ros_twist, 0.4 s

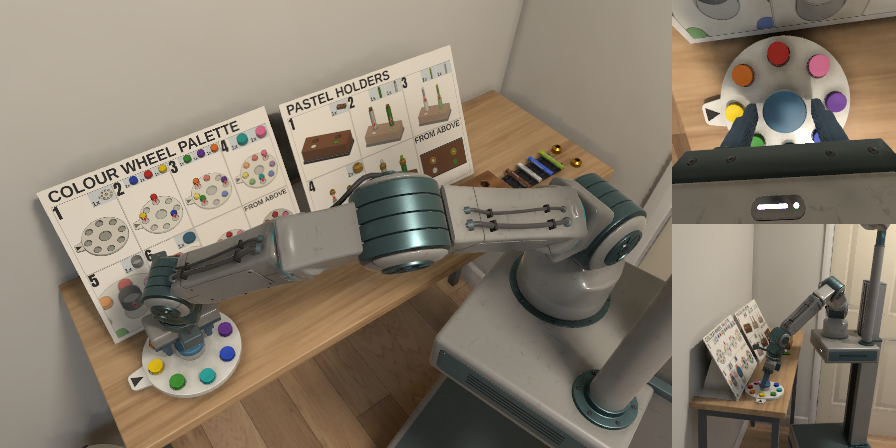R 514 448 49, 24 -8 -97, -31 -95 0, 62. Base. Camera -2 668 893, 43 -52 -74, -77 -64 0

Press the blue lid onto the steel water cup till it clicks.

twist: {linear: {x: -0.008, y: 0.002, z: 0.099}, angular: {x: 0.00, y: 0.00, z: 0.00}}
gripper: {position: 0.091}
cmd_vel: {linear: {x: 0.000, y: 0.000}, angular: {z: 0.000}}
